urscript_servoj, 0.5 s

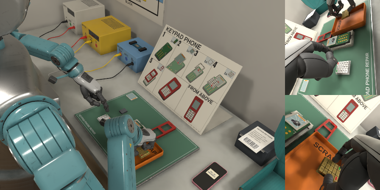R joints 18 28 -45 131 2 -92 52, 386 -123 41, 0 5 -100, 100 2 0, 18, tips 17 23 107, 17 68 108, 6 45 65. L joints 38 62 -58 137 45 -55 19, 348 150 79, 2 -3 -100, -62 78 -4, 0, tips 33 -77 95, 29 -110 121, 5 -40 64. Torso joints 323. Base. Camera -11 -621 789, 48 62 -62, 81 -59 4
servoj([0.3203, 0.4954, -0.7767, 2.2886, 0.0418, -1.6042, 0.9073]) # right
rq_move(207) # right
set_thumb([0.017, 0.023, 0.107]) # right
set_index([0.017, 0.068, 0.108]) # right
set_middle([0.006, 0.045, 0.065]) # right
servoj([0.6714, 1.0791, -1.0192, 2.3981, 0.7934, -0.9667, 0.3367]) # left
rq_move(255) # left
set_thumb([0.033, -0.077, 0.095]) # left
set_index([0.029, -0.110, 0.121]) # left
set_middle([0.005, -0.040, 0.064]) # left
set_torso([0.323])
set_base([0.000, 0.000, 0.0000])

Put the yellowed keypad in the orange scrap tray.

servoj([0.2837, 0.4966, -0.7983, 2.2278, -0.0087, -1.5299, 0.9250]) # right
rq_move(247) # right
set_thumb([0.018, 0.038, 0.100]) # right
set_index([0.020, 0.052, 0.100]) # right
set_middle([0.006, 0.045, 0.064]) # right
set_thumb([0.033, -0.078, 0.095]) # left
set_index([0.029, -0.110, 0.122]) # left
set_middle([0.005, -0.039, 0.065]) # left
set_base([0.000, 0.000, 0.0001])
